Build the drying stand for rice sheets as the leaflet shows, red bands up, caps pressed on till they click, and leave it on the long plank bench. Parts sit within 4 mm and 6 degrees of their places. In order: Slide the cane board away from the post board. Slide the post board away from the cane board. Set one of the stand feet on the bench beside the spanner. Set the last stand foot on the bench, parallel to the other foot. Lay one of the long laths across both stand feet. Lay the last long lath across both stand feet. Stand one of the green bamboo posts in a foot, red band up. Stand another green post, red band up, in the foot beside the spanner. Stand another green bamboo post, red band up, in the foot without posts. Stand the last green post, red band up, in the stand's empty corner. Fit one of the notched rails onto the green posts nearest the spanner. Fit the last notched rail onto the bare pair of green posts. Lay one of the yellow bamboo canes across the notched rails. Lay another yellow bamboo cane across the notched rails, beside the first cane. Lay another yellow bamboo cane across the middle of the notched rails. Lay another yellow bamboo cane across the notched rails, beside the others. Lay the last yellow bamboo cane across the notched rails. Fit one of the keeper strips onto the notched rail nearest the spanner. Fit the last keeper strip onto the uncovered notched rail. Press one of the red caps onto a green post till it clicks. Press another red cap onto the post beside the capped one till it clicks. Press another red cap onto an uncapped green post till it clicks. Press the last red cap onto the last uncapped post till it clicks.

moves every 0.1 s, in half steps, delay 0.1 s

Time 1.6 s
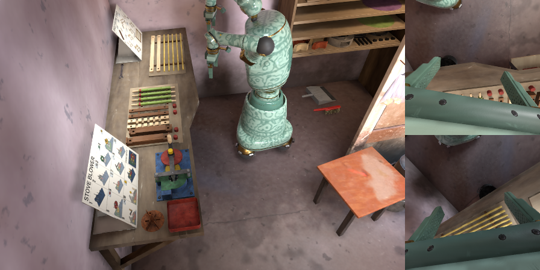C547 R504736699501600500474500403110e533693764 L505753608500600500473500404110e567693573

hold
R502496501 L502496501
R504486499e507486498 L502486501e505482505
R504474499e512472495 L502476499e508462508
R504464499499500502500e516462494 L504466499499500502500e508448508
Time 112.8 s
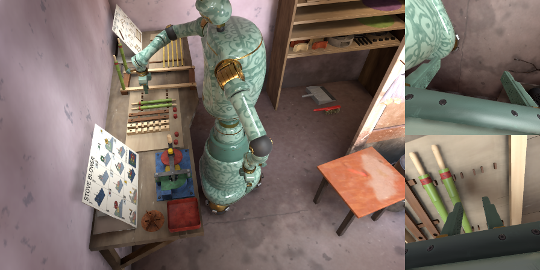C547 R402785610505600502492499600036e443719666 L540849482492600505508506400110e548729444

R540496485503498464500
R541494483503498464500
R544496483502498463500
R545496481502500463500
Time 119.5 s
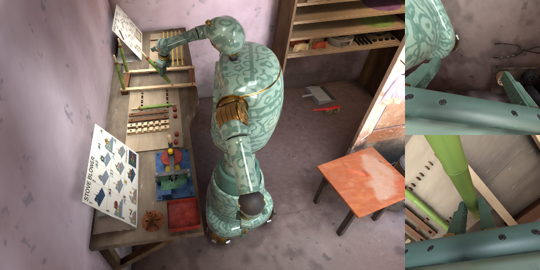C547 R427769627482598511543498590021e505704641 L531849416493600507485506401110e530729380

B497527486
B498521490
B498514493
B499507496
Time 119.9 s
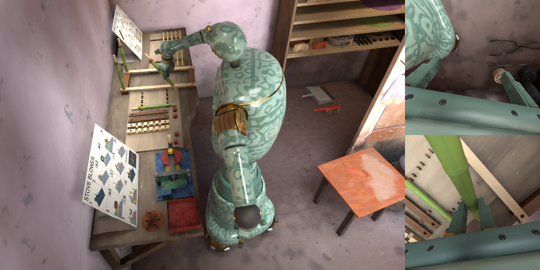C547 R432769620482598512546498589021e512704630 L528849406493600507481506402110e525729368

hold
hold
hold
hold
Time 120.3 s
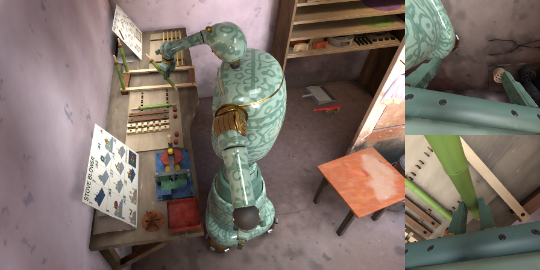C547 R433770620482598512547498588021e513704628 L528849405493600507481505402110e524729366

R501502525504504507500
R500506556511508514500
R505506581515510519500
R510504595517512526500
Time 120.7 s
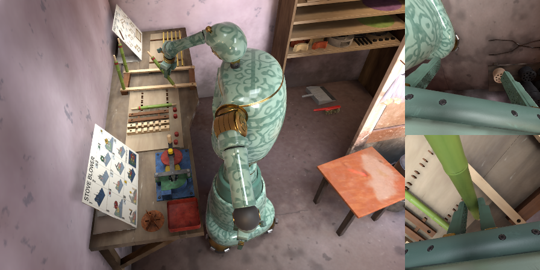C547 R433771628476596517550497586021e515704629 L528849405493600507481505402110e524729366

R517502599519516527500
R524498601521518527500
R532496597521518527500
R539494593522518525500
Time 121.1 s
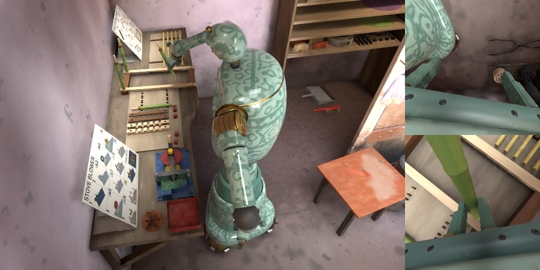C547 R437771650461586535561496579021e525700631 L528849405493600507481506402110e524729366

R549492589522520523500
R555490587520520523500
R564488586518522522500
R572488582517522520500
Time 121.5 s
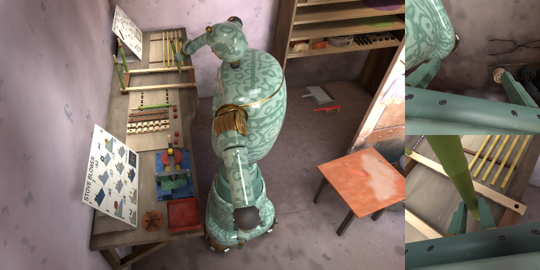C547 R448770670454571553573496568021e534694631 L528849405493600507481506402110e524729366

R569490569516520517500
R561494554513518512500
R540506533510512509500
R517516511505506506500
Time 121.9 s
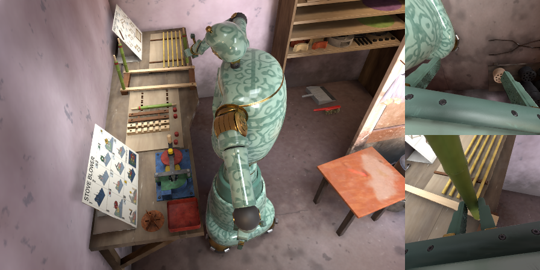C547 R462768684455559567583499556021e540689631 L528849405493600507481505402110e524729366

hold
R500502500
hold
hold
E493501
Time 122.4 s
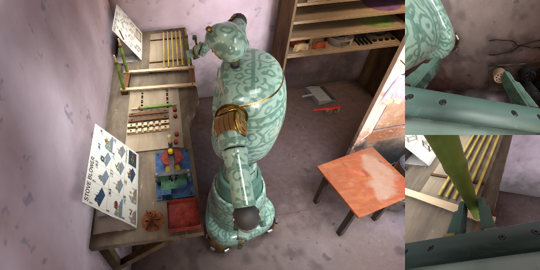C547 R463770685455558568583499555021e539690631 L528849405493600507481506402110e524729366

E472504
E441507
E407511
E380515
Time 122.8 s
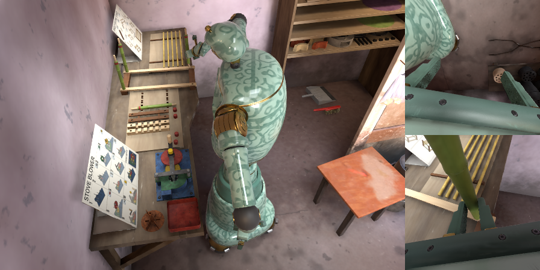C547 R463770685455558568583499555021e539690631 L528849405493600507481505402110e524729366

E363517
E358518
E366517
E385514
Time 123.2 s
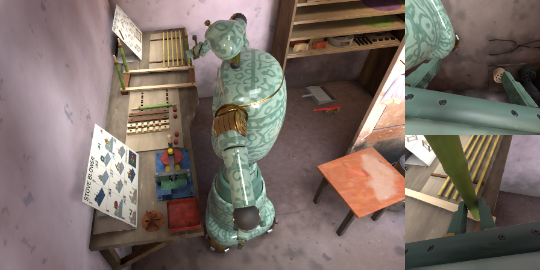C547 R463770685455558568583499555021e539690631 L528849405493600507481505402110e524729366

E416511
E451506
hold
hold
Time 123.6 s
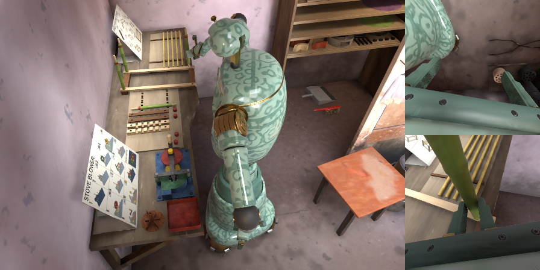C547 R463770685455558568583499555021e539690631 L528849405493600507481505402110e524729366

hold
hold
hold
hold
R513500507501500501500
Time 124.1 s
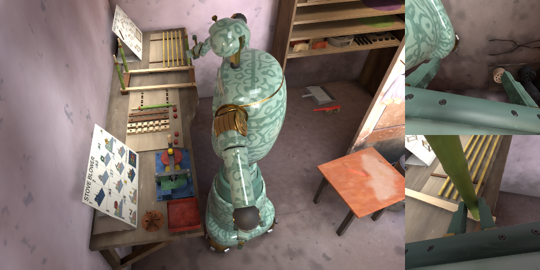C547 R463770685455558568583499555021e539690631 L528849405493600507481505402110e524729366

R525502512503502500500
R522508512
R513514507
R504518501
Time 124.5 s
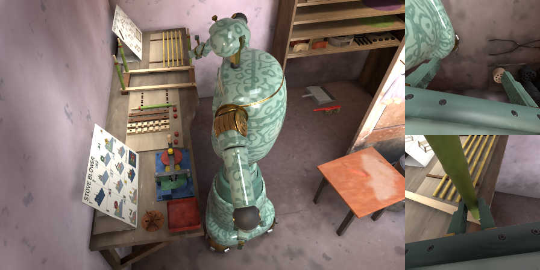C547 R467772687456557569584499554021e540689631 L528849405493600507481505402110e524729366

R500518500
R500510500
hold
R501500499
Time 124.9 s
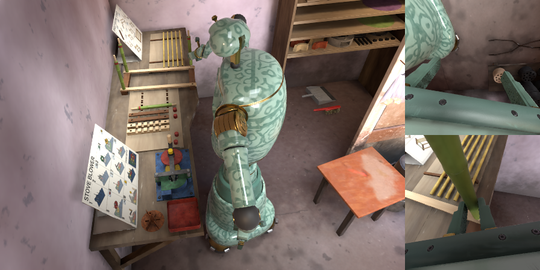C547 R467775687456557569584499554021e539691631 L528849405493600507481505402110e524729366

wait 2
R500506500
R500512500
R500518500
R500520500
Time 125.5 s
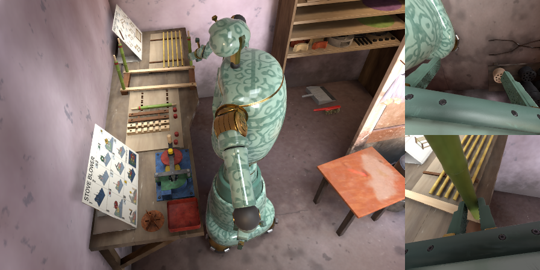C547 R467776687456557569584499554021e538692631 L528849405493600507481505402110e524729366

R501518501
R500514500
hold
hold
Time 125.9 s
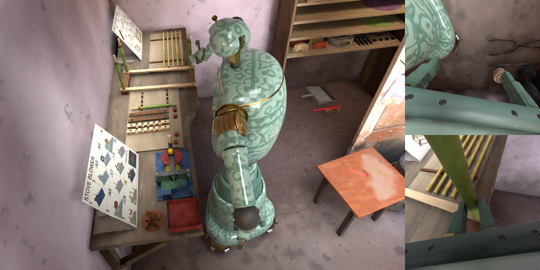C547 R467780687456557569584499554021e537695631 L528849405493600507481506402110e524729366

hold
R500504500500500500515
hold
hold
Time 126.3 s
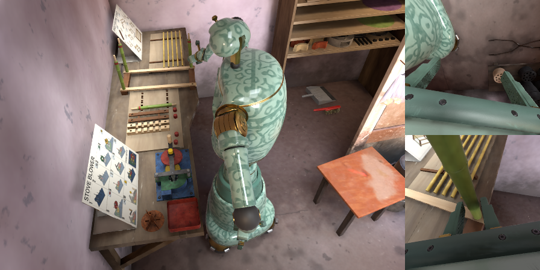C547 R467781687456556570584499554036e537695631 L528849405493600507481506402110e524729366

hold
R501498499
hold
hold
R511484483
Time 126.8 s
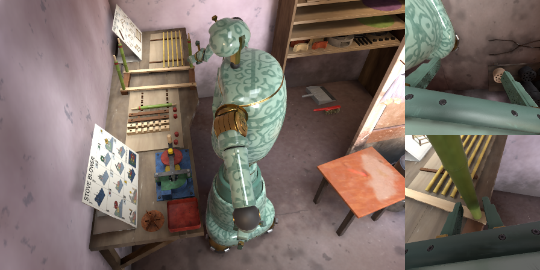C547 R467781687456556570584499554036e536695631 L528849405493600507481506402110e524729366

R520474464499498499500
R508486456494492489500
R488508451489486479500
R466524442487482472500
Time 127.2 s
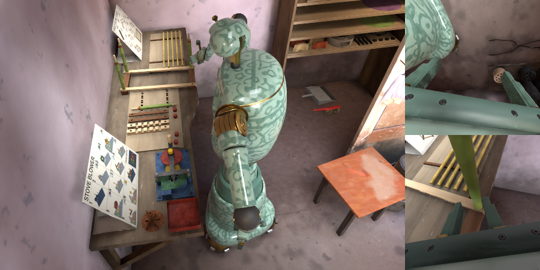C547 R469778679456561566582496558036e540690631 L528849405493600507481506402110e524729366

R455532434487482469500
R453528430486482471500
R452524429486480471500
R452518431487480469500
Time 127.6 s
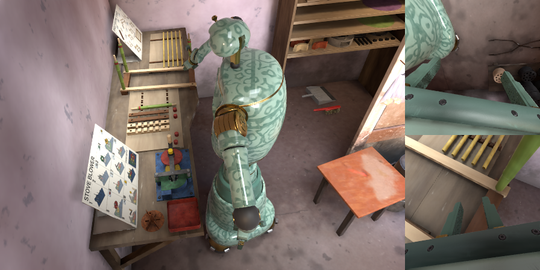C547 R460784665463576553570485569036e536694631 L528849405493600507481506402110e524729366

R456512433487480469500
R459504430486480471500
R460498428486478471500e456522495
R460488425486478471500e449518494
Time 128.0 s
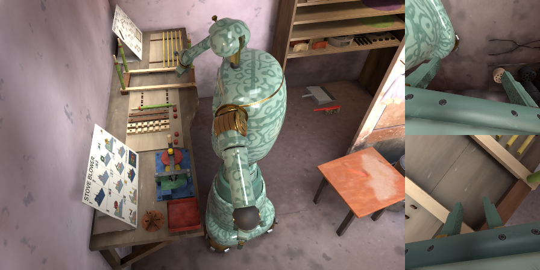C547 R450786649475588540554478581036e528702631 L528849405493600507481505402110e524729366

R460482422486480471500
R461484418485480472500
R460486420486480474500
R461492421486480474500
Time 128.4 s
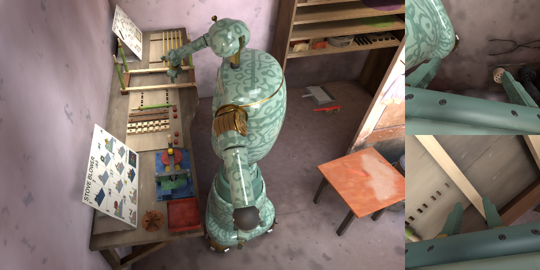C547 R441783632489596527535478591036e516706629 L528849405493600507481505402110e524729366

R464496421485478472500
R465500422485478472500
R467504424485480472500
R467508426485480472500
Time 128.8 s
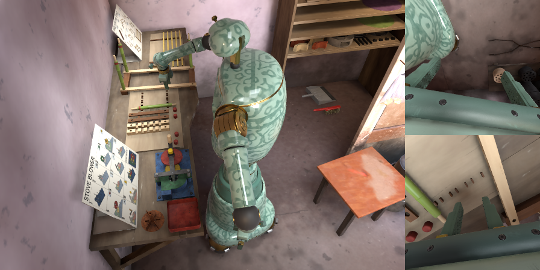C547 R433783614507599515514484598036e500712622 L528849405493600507481505402110e524729366

R467510426485480472500
R469508428486480474500
R471506430488480475500
R478502444491484481500
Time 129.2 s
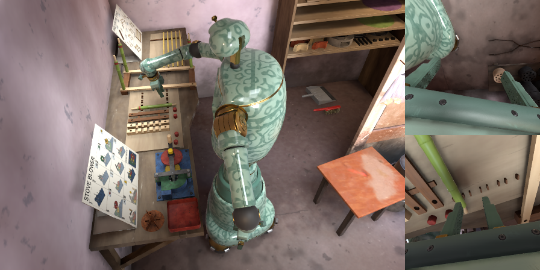C547 R425785598526596506496494600036e483716610 L528849405493600507481505402110e524729366

R483500463492490488500
R492500482495496493500
R498500496
hold
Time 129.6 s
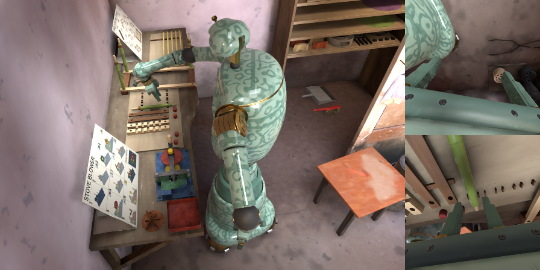C547 R422785590534594504490500599036e473717600 L528849405493600507481506402110e524729366

hold
R501522499501500501506
R503542497501498501500
R503548497
R500544500
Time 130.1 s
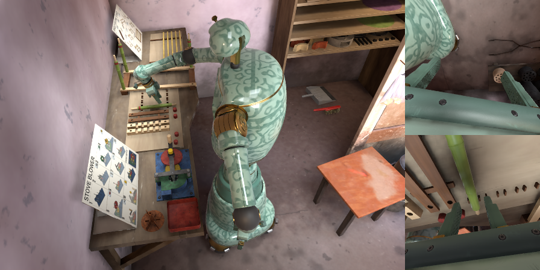C547 R423790590534594504489499599042e473719599 L528849405493600507481506402110e524729366

R500542500
R499534499
R500520500
hold
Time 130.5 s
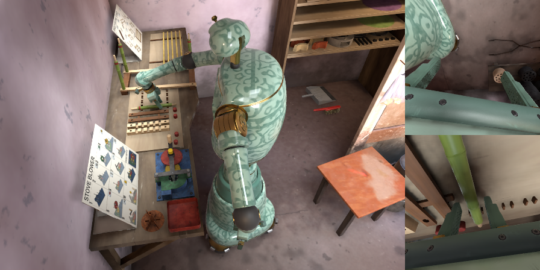C547 R423799590534594504489499599042e472724594 L528849405493600507481506402110e524729366

hold
hold
R500500500500500500460
R500500500500500500460
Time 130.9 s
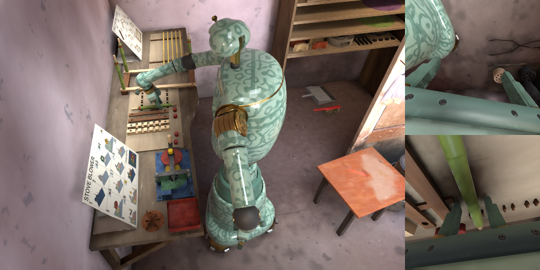C547 R423800590534594504489499599042e472724594 L528849405493600507481505402110e524729366

R500498500500500500460
hold
hold
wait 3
R500474500
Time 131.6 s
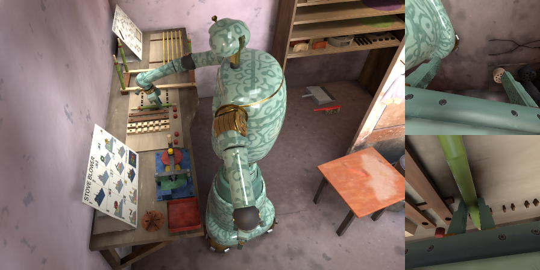C547 R423800590534594504489499599021e472724594 L528849405493600507481506402110e524729366

R500452500500500503500e508472529
R497452503499500516500
R493462507498500528500
R492464515499500534500
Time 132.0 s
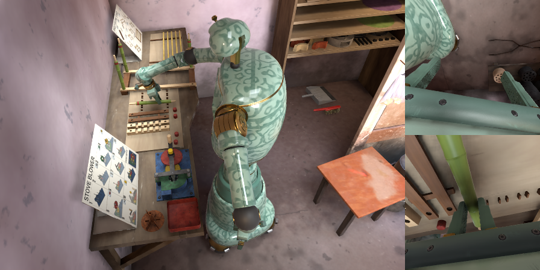C547 R422791590525597505489498599021e475720600 L528849405493600507481506402110e524729366

R491466519499500537500
R491470524502500537500
R493470529504502537500
R496472531504502537500
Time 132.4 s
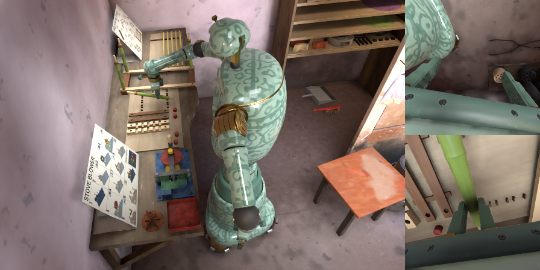C547 R420784595497600506490494599021e487717613 L528849405493600507481506402110e524729366

R500474533504502537500
R501478534504502537500
R506480535504504537500
R511480535504504537500
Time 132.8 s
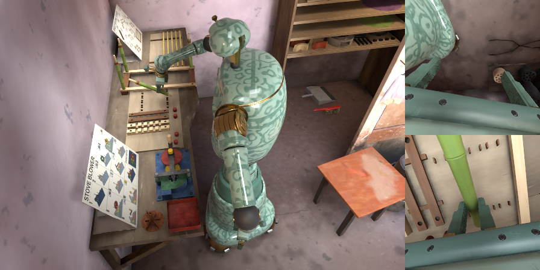C547 R420779603470595510495488599021e501714622 L528849405493600507481506402110e524729366

R518482533503504538500
R525486531502504537500
R532490530502504537500
R542494525502504537500
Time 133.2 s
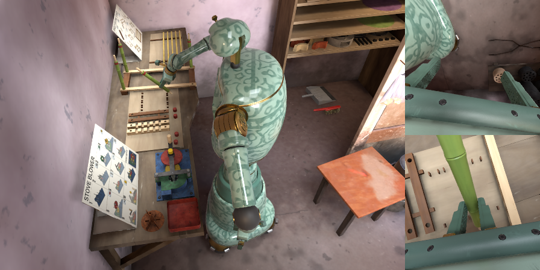C547 R424775610445582514502485599021e517710628 L528849405493600507481505402110e524729366

R553496522500502538500
R562500519499500534500
R567504513497500530500
R570502515497500530500
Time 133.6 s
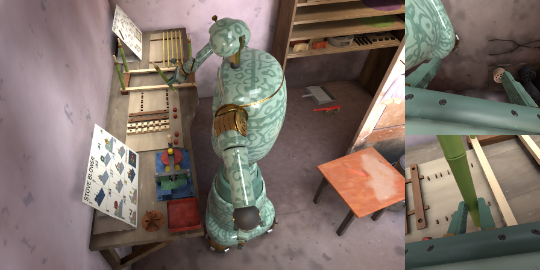C547 R437775615425565515508487599021e532700631 L528849405493600507481505402110e524729366

R572498522497498530500
R573494529496496529500
R580488540496492529500
R583482552494490527500
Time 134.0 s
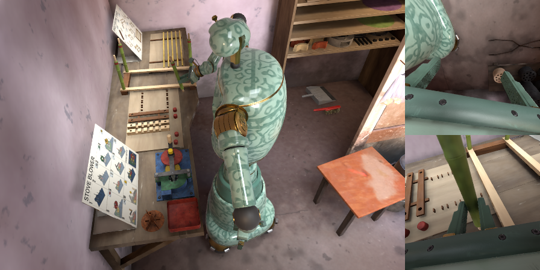C547 R453774620413548511508492599021e539690631 L528849405493600507481505402110e524729366

R580478557493488523500
R573476562494486519500
R561480558495486512500
R546488550496488504500
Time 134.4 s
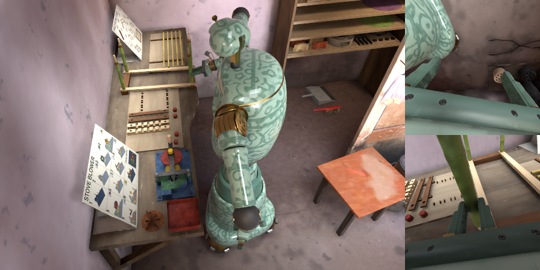C547 R471770633406535500499498600021e542681630 L528849405493600507481506402110e524729366

R527502533499492501500
R511514515501496499500
R502512504
hold
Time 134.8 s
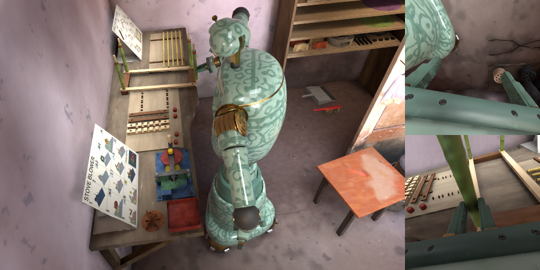C547 R476771638406535494494499600021e542681630 L528849405493600507481506402110e524729366

hold
hold
R482498502499500501500
R468498503497502503500
R469504501
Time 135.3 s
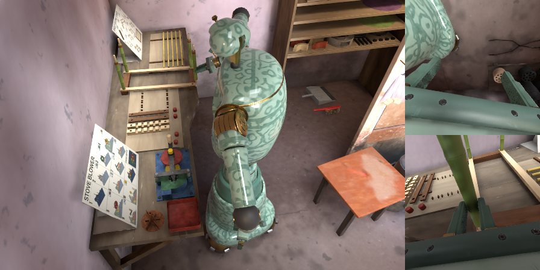C547 R475771639406534494494499600021e542682630 L528849405493600507481505402110e524729366

R479510500
R490514499
R500514500
R503510500
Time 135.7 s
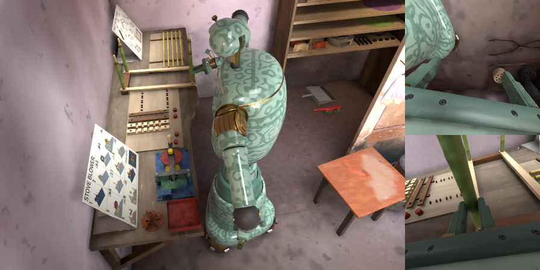C547 R470773639406533495495500600021e541686631 L528849405493600507481506402110e524729366

hold
R500500500
hold
R500500500
R499506499
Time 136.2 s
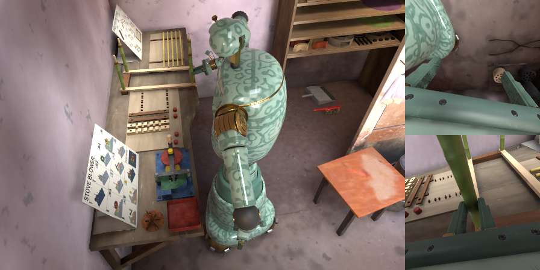C547 R470775639406533495495500600021e541687631 L528849405493600507481505402110e524729366

R499512499
R500516500
R500520500
R500518500
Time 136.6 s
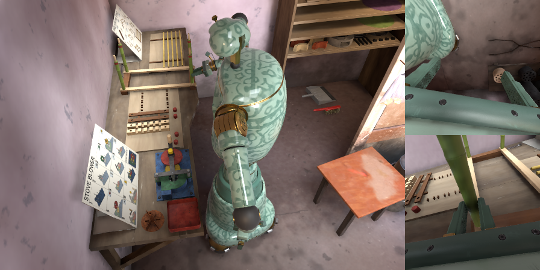C547 R470778639406533495495500600021e540689631 L528849405493600507481506402110e524729366

R500514500
R500508500
hold
R500502500500500500500
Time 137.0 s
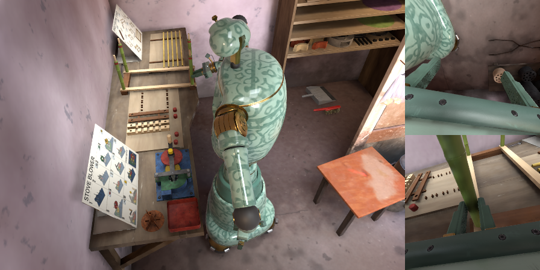C547 R470780639406533495495500600021e540692631 L528849405493600507481506402110e524729366

hold
R500502500500500500515
hold
hold
hold
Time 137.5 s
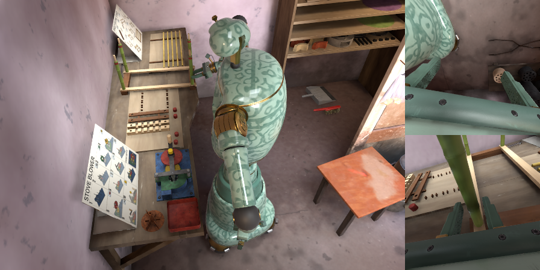C547 R470780639406533495495500600036e540693631 L528849405493600507481505402110e524729366

hold
hold
R523492502
R544486499
R542488490
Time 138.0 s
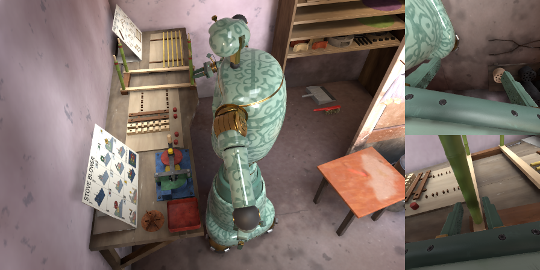C547 R473779639406533495495500600036e540692631 L528849405493600507481505402110e524729366

R529500475
R506516449498502496500
R487530426498506490500
R475536412499508486500
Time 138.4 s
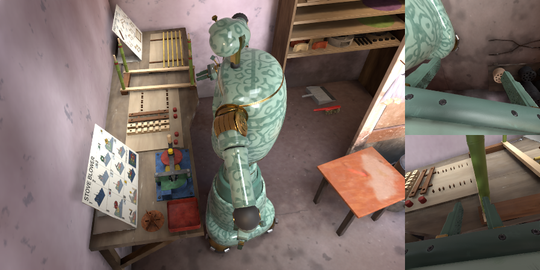C547 R477781630407535496496501600036e541689631 L528849405493600507481505402110e524729366

R465538408499508483500
R456534408498510479500
R452530407496510475500
R449524410494510471500
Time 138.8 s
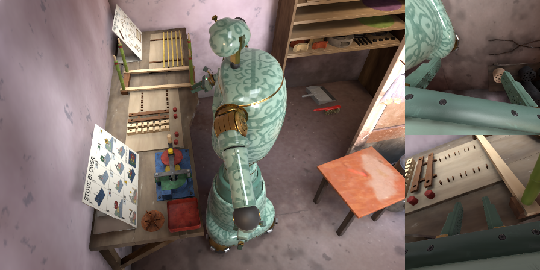C547 R469789610413548503505502600036e539696631 L528849405493600507481505402110e524729366

R444516413494512468500
R439502422494512468500
R436490428494512465500e452544494
R435482429493510464500e434544489
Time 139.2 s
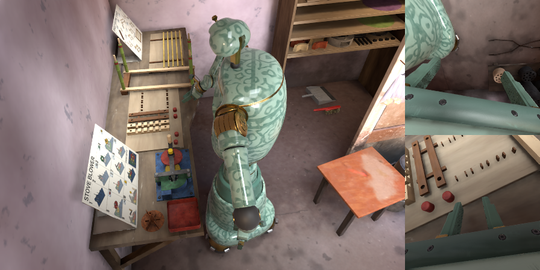C547 R455791592427568508515504599036e534706630 L528849405493600507481505402110e524729366

R436478428491510462500e420548481
R439480425491512462500e405552470
R439482422491510462500e392548458
R440484418491510462500e384538448
